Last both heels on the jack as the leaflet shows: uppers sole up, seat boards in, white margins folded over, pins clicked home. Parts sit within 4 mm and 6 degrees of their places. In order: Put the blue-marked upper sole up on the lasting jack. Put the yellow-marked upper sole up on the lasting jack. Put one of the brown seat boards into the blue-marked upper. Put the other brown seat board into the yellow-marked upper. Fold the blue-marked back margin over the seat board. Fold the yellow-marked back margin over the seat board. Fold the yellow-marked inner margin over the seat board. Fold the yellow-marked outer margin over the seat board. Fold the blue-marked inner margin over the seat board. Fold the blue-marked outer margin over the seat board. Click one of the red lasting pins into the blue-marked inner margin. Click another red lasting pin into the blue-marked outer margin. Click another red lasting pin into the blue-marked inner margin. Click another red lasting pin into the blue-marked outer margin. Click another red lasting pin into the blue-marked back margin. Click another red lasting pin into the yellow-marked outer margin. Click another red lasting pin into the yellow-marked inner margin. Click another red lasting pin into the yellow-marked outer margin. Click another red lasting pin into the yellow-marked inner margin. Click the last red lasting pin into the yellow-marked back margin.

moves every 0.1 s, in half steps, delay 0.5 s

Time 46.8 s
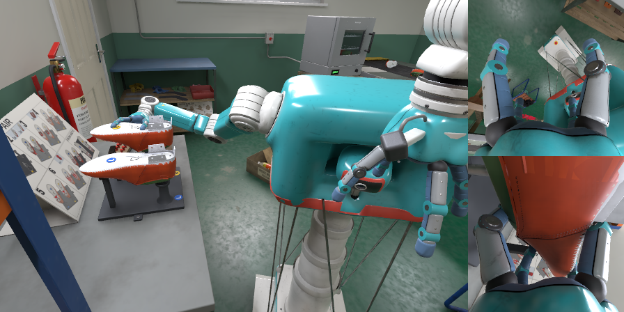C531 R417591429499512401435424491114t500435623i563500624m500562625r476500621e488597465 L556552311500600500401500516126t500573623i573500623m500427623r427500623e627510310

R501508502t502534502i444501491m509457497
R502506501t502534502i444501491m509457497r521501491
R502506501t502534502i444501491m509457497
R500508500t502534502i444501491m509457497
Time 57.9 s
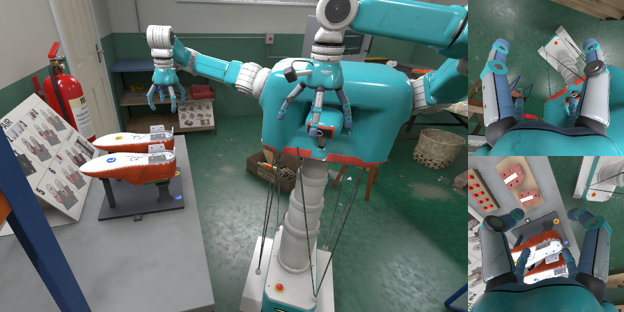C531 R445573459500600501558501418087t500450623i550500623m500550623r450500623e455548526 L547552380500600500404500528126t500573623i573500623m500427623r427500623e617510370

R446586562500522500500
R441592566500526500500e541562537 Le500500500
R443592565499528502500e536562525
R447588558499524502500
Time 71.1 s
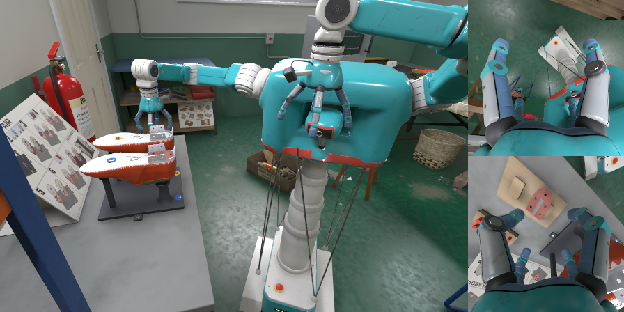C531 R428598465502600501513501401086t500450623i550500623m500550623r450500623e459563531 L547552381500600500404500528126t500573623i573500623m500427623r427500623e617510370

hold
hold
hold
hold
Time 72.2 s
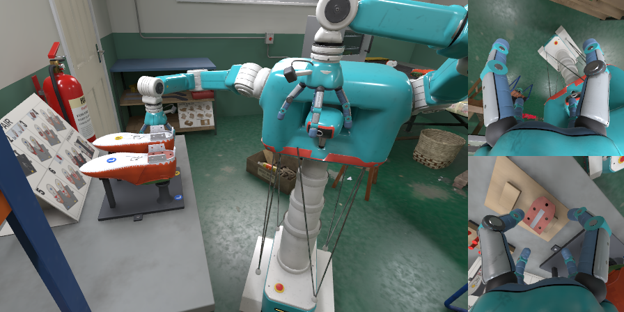C531 R429613467500600500513500401086t500450623i550500623m500550623r450500623e462568533 L547552380500600500404499528126t500573623i573500623m500427623r427500623e617510370

R502516499496494499500t500499500i501500500
R502504499
hold
hold
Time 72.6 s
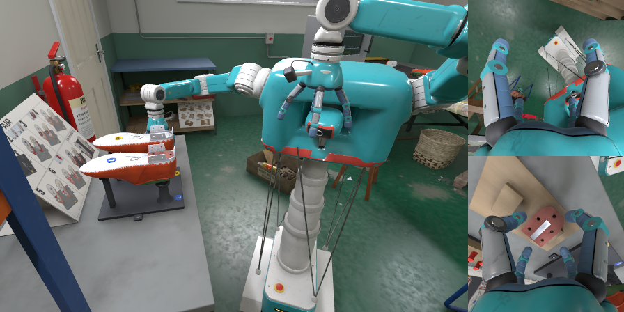C531 R428623471503599487526487404077t500455623i545500623m500545623r455500623e469574537 L547552381500600500404500528126t500573623i573500623m500427623r427500623e617510370

hold
hold
hold
R498498501t500509500i492500500m500492500r508500500
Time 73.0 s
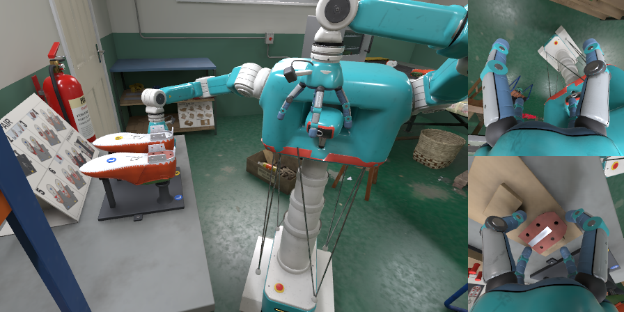C531 R428626471504599485530484406079t500454623i546500623m500546623r454500623e471577538 L547552381500600500404499528126t500573623i573500623m500427623r427500623e617510370

Rt500512500i488500500m500488500r512500500
Rt500512500i488500500m500488500r512500500
R501498502498500499500t500512500i501500500m500488500r499500500
Rt500512500i501500499m500488500
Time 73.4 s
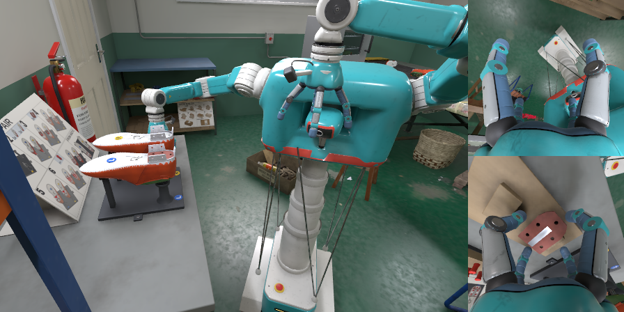C531 R428626471504599485530484406079t500454623i546500623m500546623r454500623e471577538 L547552381500600500404500528126t500573623i573500623m500427623r427500623e617510370

R501498502496500499500t500511500m500488500r500500499
Rt500500499i492500499m500495498r508500499
R501500502498500499500t500500498i488500498m500494497r512500498
R501500502498500499500
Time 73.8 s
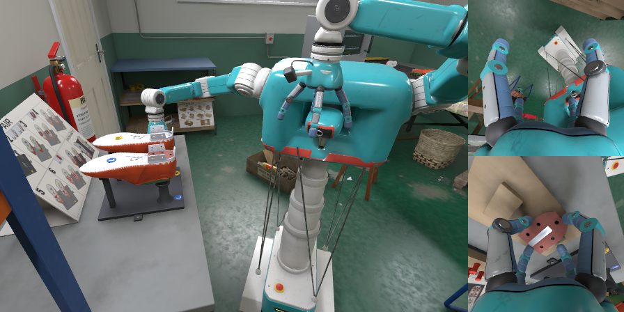C531 R428626471504599485530484406056t500466623i541500624m500535623r459500624e471577537 L547552381500600500404500528126t500573623i573500623m500427623r427500623e617510370

R500498500496500499500m500496498
Ri490500499
hold
hold
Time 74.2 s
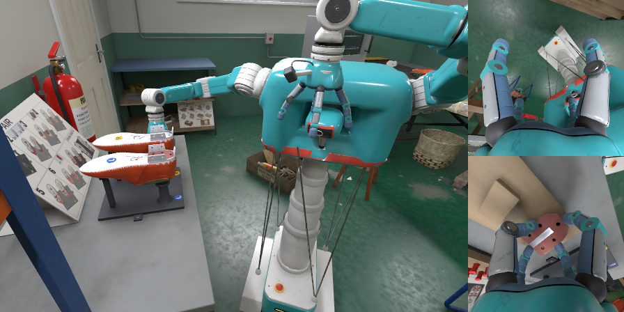C531 R428626471505598482530481406041t500474623i541500623m500528623r459500623e471578538 L547552381500600500404499528126t500573623i573500623m500427623r427500623e617510370

Ri495500500m500498500r505500500
Rt500500501i499500500m500499500r500500501
Rt500498500i501500500m500501500r498500500
Ri502500500m500502500
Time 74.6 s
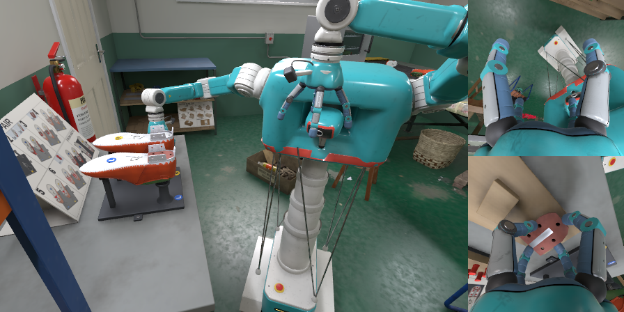C531 R428626471506598480530479407041t500473622i540500623m500528622r459500623e472578538 L547552381500600500404500528126t500573623i573500623m500427623r427500623e617510370

R501500502
Rt500499500
hold
Rt500499500i498500500
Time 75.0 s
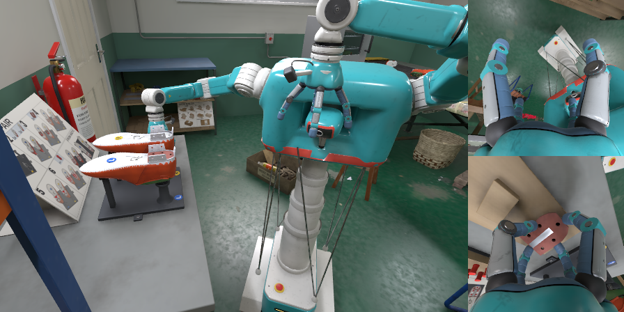C531 R428626471506598480530479407042t500473622i541500623m500528623r458500624e472578538 L547552381500600500404500528126t500573623i573500623m500427623r427500623e617510370

Ri496500500
Ri494500500
Ri494500500
Ri494500499
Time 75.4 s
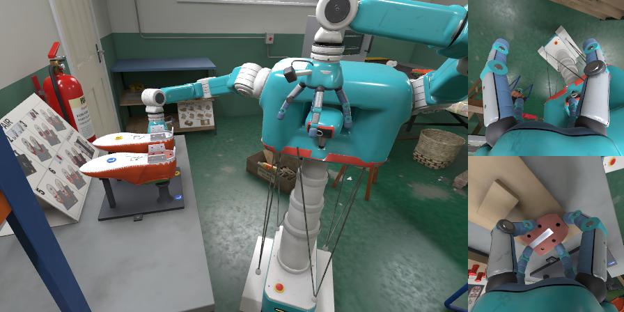C531 R428626471506598480530479407045t500472622i542500623m500530623r457500623e472578538 L547552381500600500404500528126t500573623i573500623m500427623r427500623e617510370

Ri494500499
Ri494500499
Rm500496499r506500499
R500496500502502499500t500503500i491500498m500492498r511500499
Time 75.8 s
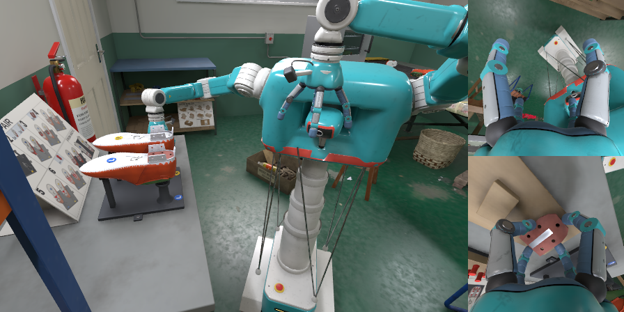C531 R428626471506598480530479407046t500471622i540500623m500530623r457500623e472578538 L547552381500600500404500528126t500573623i573500623m500427623r427500623e617510370

hold
Rr510500499
R499496498502500501500t500494501i495500500m500506501r511500500
R500492494509500504500m500508501r513500500
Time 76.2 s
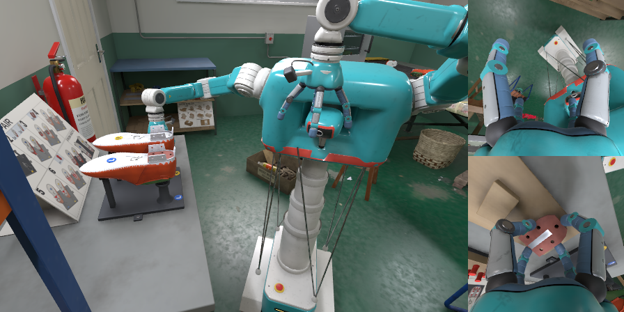C531 R428626471506598480530479407046t500471622i537500623m500530623r455500623e472578538 L547552381500600500404500528126t500573623i573500623m500427623r427500623e617510370

R503492495t500495501i493500500m500508502r515500500
R501494498i491500500m500503501r516500499
Ri489500499r517500498
Ri486500498m500499500r517500497
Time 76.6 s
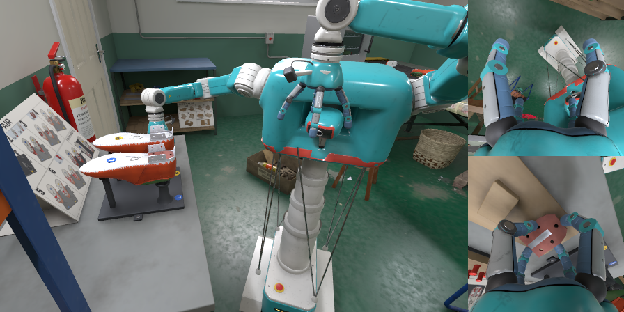C531 R428626471506598481529480406040t500473622i537500623m500527622r456500623e472578538 L547552381500600500404500528126t500573623i573500623m500427623r427500623e617510370

Ri484500497r517500496
R501498498502500501500i482500496r518500496
R504494491514500505500i480500495r519500495
R505492482520500505500i479500495r520500495
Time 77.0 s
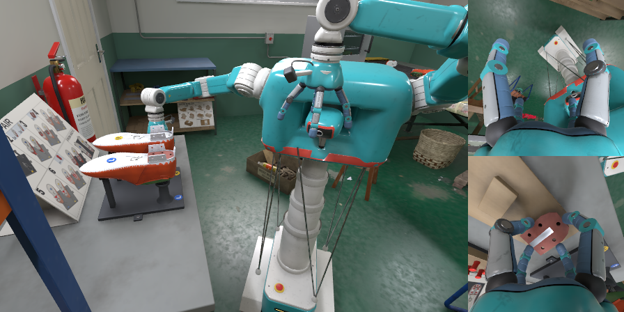C531 R428625470504599485529485406053t500467623i541500625m500534624r461500624e470576537 L547552380500600500404500528126t500573623i573500623m500427623r427500623e617510370

R506492478518500505500i478500494r521500494
R507496479513500503500i476500494r522500494
R505498488507500502500i475500493r523500493
R502502493i474500493r524500493
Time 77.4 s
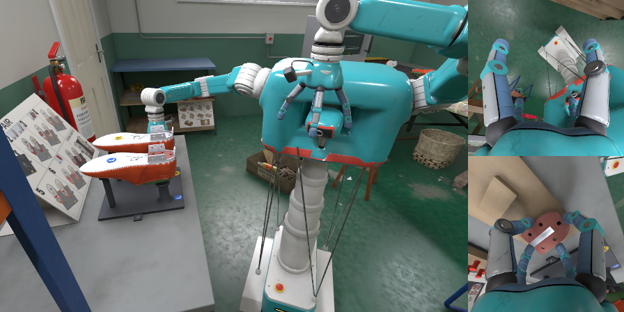C531 R428625470503599487529487405053t500467623i541500625m500533624r462500624e470576537 L547552381500600500404500528126t500573623i573500623m500427623r427500623e617510370

Ri473500492r525500492
R500502500i472500491r526500491
R501504502i470500491r527500491
R501504502i469500490r528500490
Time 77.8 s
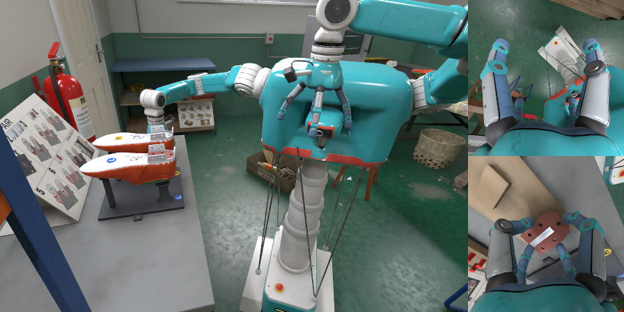C531 R429624466500600500529500404053t500467623i541500624m500533624r461500624e463573533 L547552380500600500404500528126t500573623i573500623m500427623r427500623e617510370

Ri468500489r529500490
Rr530500489
Ri466500488r531500489
Ri465500487r532500488
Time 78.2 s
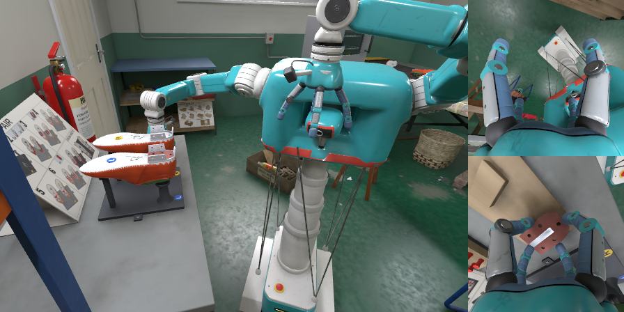C531 R429625465500600500529500404053t500467623i540500624m500533624r461500624e462573532 L547552380500600500404500528126t500573623i573500623m500427623r427500623e617510370

Rr533500487
Rt500501500i463500486r534500487
Ri462500485r535500486
hold
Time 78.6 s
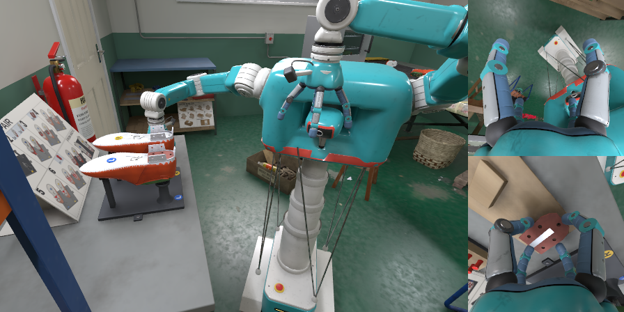C531 R429626465500600500529500404053t500467623i540500624m500533624r461500624e462573532 L547552380500600500404499528126t500573623i573500623m500427623r427500623e617510370

Ri461500484r536500485
Ri460500483r537500484
Ri459500483r538500484
Rr539500483
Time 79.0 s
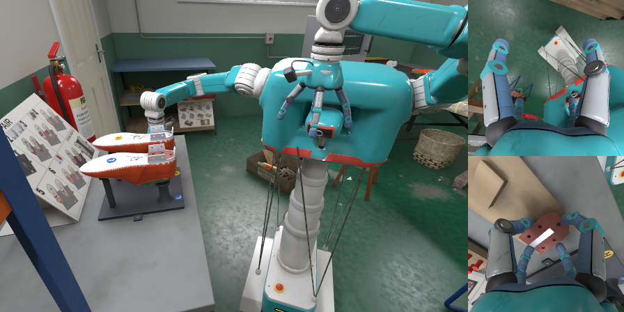C531 R429626465500600500529500404053t500467623i540500624m500533624r461500624e462573532 L547552380500600500404499528126t500573623i573500623m500427623r427500623e617510370

Rt500502500
Ri459500482r540500482
hold
hold
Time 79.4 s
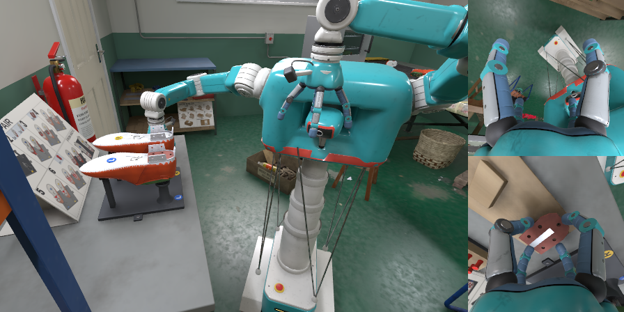C531 R429626465500600500529500404053t500467623i540500624m500533624r461500624e462573532 L547552380500600500404499528126t500573623i573500623m500427623r427500623e617510370

hold
hold
hold
hold
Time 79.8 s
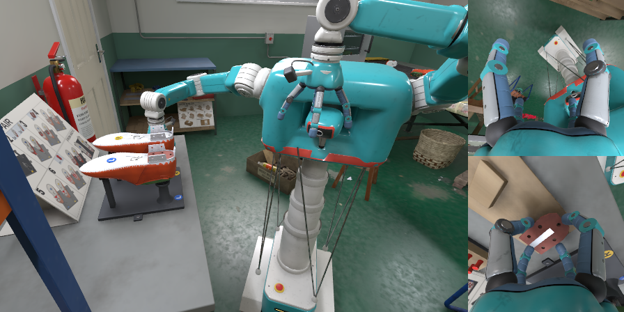C531 R429626465500600500529500404053t500467623i540500624m500533624r461500624e462573532 L547552380500600500404499528126t500573623i573500623m500427623r427500623e617510370

hold
hold
hold
hold
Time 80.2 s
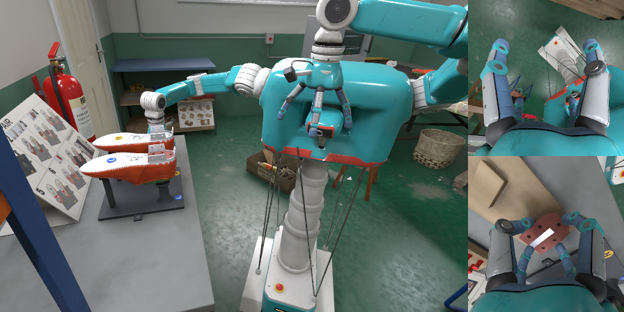C531 R429626465500600500529500404053t500467623i540500624m500533624r461500624e462573532 L547552380500600500404499528126t500573623i573500623m500427623r427500623e617510370

hold
hold
hold
Rt500502499
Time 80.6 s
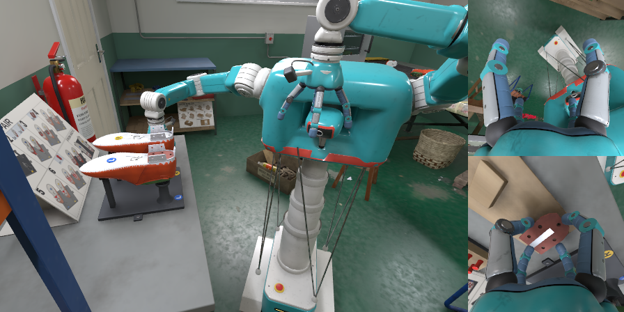C531 R429626465500600500529500404053t500467623i540500624m500533624r461500624e462573532 L547552380500600500404499528126t500573623i573500623m500427623r427500623e617510370

hold
hold
hold
hold
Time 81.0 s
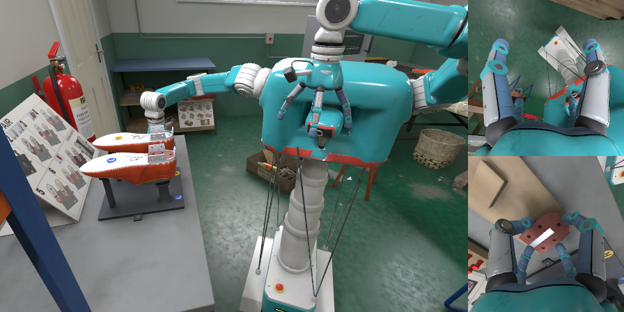C531 R429626465500600500529500404053t500467623i540500624m500533624r461500624e462573532 L547552380500600500404499528126t500573623i573500623m500427623r427500623e617510370

hold
hold
hold
Rt500502500
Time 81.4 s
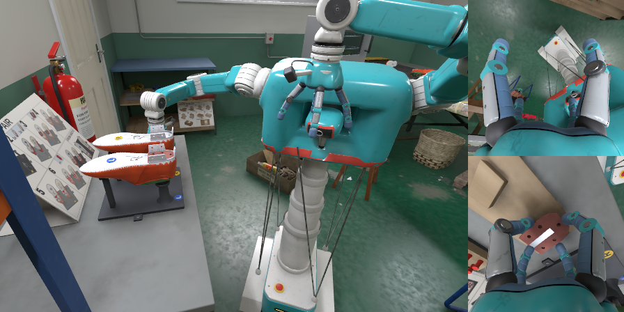C531 R429626465500600500529500404053t500467623i540500624m500533624r461500624e462573532 L547552380500600500404499528126t500573623i573500623m500427623r427500623e617510370

hold
hold
hold
hold
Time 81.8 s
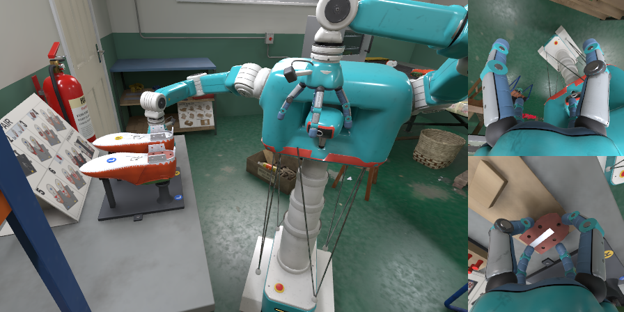C531 R429626465500600500529500404053t500467623i540500624m500533624r461500624e462573532 L547552380500600500404499528126t500573623i573500623m500427623r427500623e617510370

hold
hold
hold
hold
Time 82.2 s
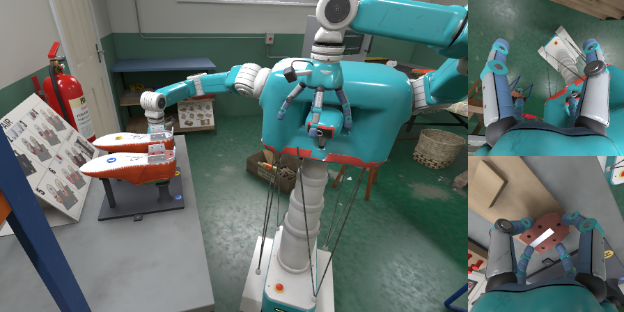C531 R429626465500600500529500404053t500467623i540500624m500533624r461500624e462573532 L547552380500600500404499528126t500573623i573500623m500427623r427500623e617510370

hold
hold
hold
hold
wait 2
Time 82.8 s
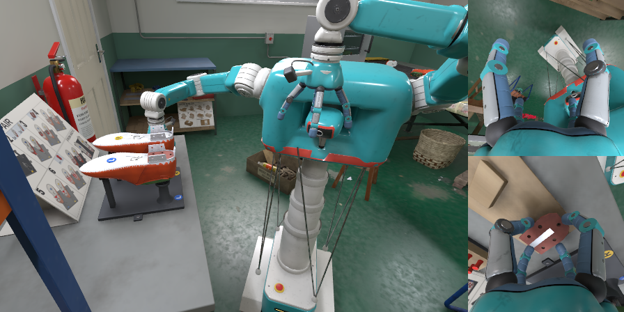C531 R429626465500600500529500404053t500467623i540500624m500533624r461500624e462573532 L547552380500600500404499528126t500573623i573500623m500427623r427500623e617510370

hold
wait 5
R500466500
R500432500
R501402496502500501500t500500501
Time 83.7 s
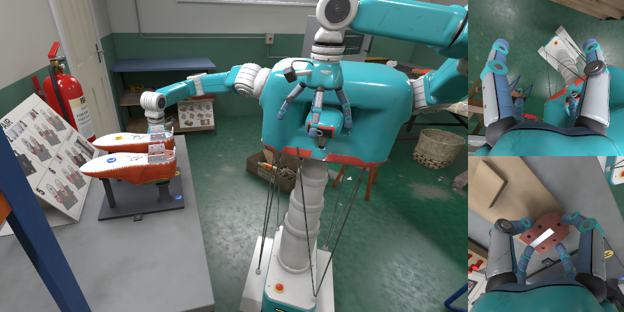C531 R429626465500600500529500404053t500467623i540500624m500533624r461500624e462573532 L547552380500600500404499528126t500573623i573500623m500427623r427500623e617510370

R499382490503502503500t500499500
R501372479503502503500
R502372468503502503500
R501378450503502503500
R503386433503502503500
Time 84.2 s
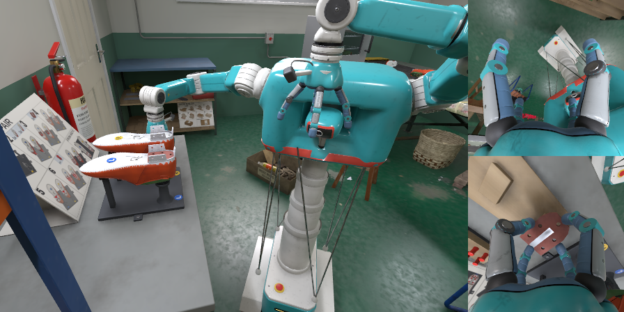C531 R429619465500600500529500404051t500469623i540500624m500533624r461500624e462571532 L547552381500600500404500528126t500573623i573500623m500427623r427500623e617510370

R503410412
R504438399502500501500
R503480406503502503500
R504518424
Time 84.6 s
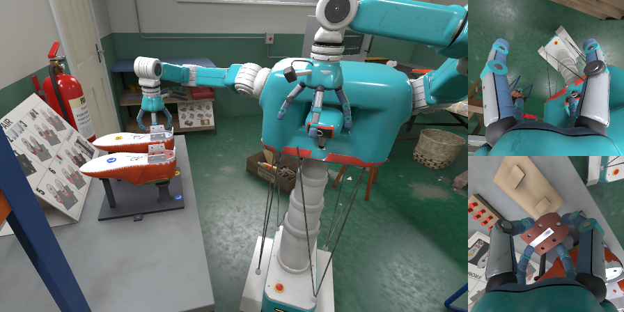C531 R430593461497600502528503404052t500468623i540500624m500533624r461500624e455561526 L547552381500600500404500528126t500573623i573500623m500427623r427500623e617510370

R502536454e497468472
R501534481
R501520496
hold
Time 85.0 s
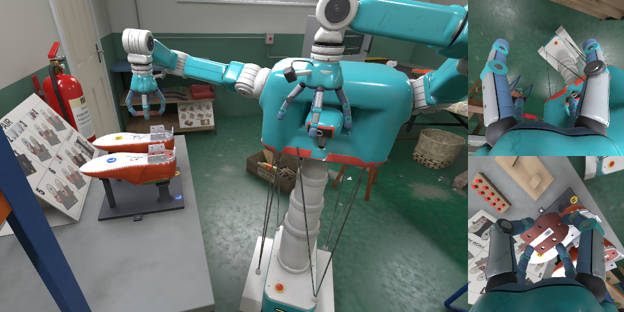C531 R430573443495600505527506404052t500468623i540500624m500533624r461500624e445546509 L547552381500600500404500528126t500573623i573500623m500427623r427500623e617510370

hold
hold
hold
hold
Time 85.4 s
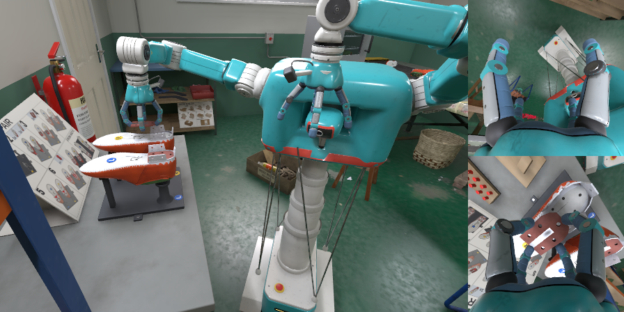C531 R431579432494600506526507404052t500468623i540500624m500533624r461500624e443538501 L547552380500600500404500528126t500573623i573500623m500427623r427500623e617510370

hold
R504502499507496502500
R505506496514494505500
R505508495514492505500
R505508495512492505500
R504510499509496502500
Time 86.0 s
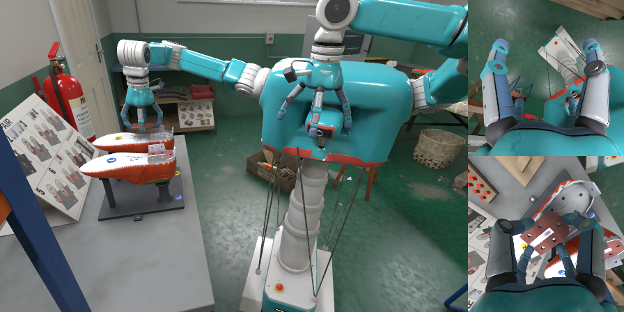C531 R431580432494600505526507404052t500468623i540500624m500533624r461500624e443538501 L547552380500600500404500528126t500573623i573500623m500427623r427500623e617510370

R502514501
R501516502500500500500
R501518502
R502514499
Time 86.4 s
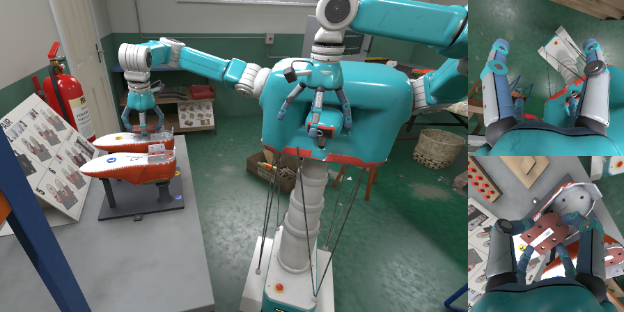C531 R432581431491599512529514405052t500468623i540500624m500533624r461500624e443535498 L547552380500600500404499528126t500573623i573500623m500427623r427500623e617510370

R502508499t500494500i463500485m500505500r536500485
Rt500485500i471500489m500514499r528500489
R501500502t500485500i474500491m500515500r525500491
Ri475500491r524500491
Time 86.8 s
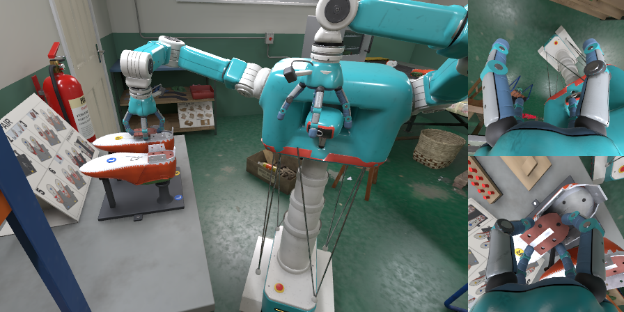C531 R432585431490598516531518407052t500468623i540500624m500533624r461500624e443534496 L547552380500600500404500528126t500573623i573500623m500427623r427500623e617510370

R501498502i477500492m500505500r522500492
Ri479500493r521500493
Ri481500494r520500494
Ri482500495r518500495
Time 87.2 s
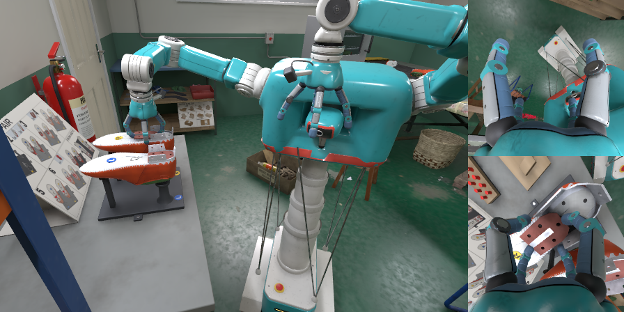C531 R432587431490598516531518407063t500461623i540500624m500538624r461500624e443534496 L547552380500600500404499528126t500573623i573500623m500427623r427500623e617510370

Ri484500496r517500496
Ri485500497r515500497
Ri487500498r513500498
Ri488500498r512500498
Ri490500499r510500499
Ri491500499r509500499
Ri493500499r507500499
Ri494500500r506500500
Ri496500500r504500500
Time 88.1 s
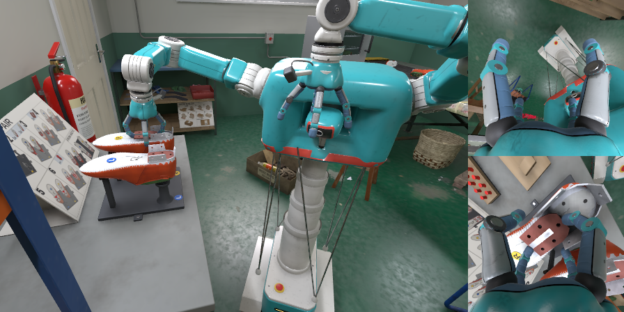C531 R432587431490598516531518407084t500452623i540500622m500549623r460500622e443534496 L547552380500600500404500528126t500573623i573500623m500427623r427500623e617510370

Ri497500500r503500500
Ri499500500r502500500
Ri501500500r501500500
Ri502500500r499500500
Ri503500500r497500500
Ri503500500r496500500
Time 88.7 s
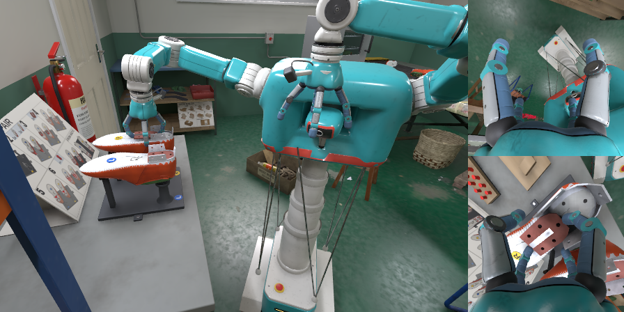C531 R432587431490598516531518407084t500452623i541500623m500549623r459500623e443534496 L547552380500600500404500528126t500573623i573500623m500427623r427500623e617510370

Ri504500500r495500500
Ri505500500r495500500
hold
R501498502499500498500i504500500r497500500
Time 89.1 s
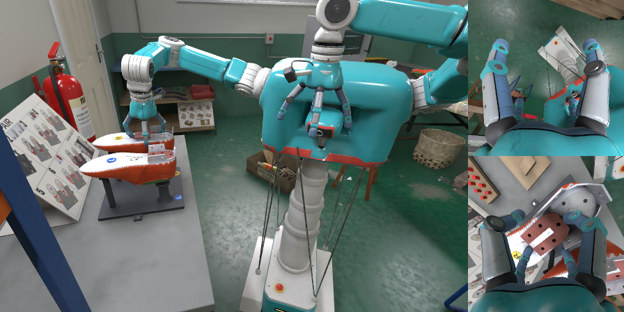C531 R432587431490598516531518407084t500452623i542500623m500549623r458500623e443534496 L547552380500600500404500528126t500573623i573500623m500427623r427500623e617510370

R503494503497500488500
R504490505494502477500
R504488505494502471500
R504488507494502471500i499500500
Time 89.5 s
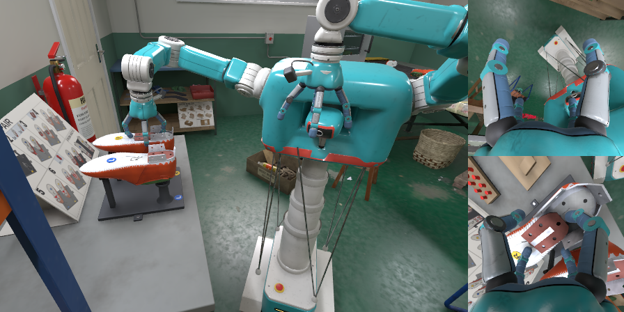C531 R432587431490598516531518407084t500452623i546500623m500549623r453500623e443534496 L547552380500600500404500528126t500573623i573500623m500427623r427500623e617510370

R504488507494502471500
R506490507495502472500
R512494507497502482500
R519496507500500492500
